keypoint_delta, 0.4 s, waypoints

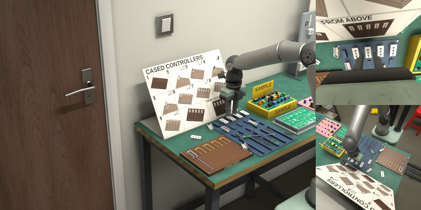R 306 815 1530, 0 100 0, 82 0 57, 28. Camera 857, -1 45 89, 100 2 0

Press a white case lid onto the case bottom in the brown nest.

R499522500500500500500499500
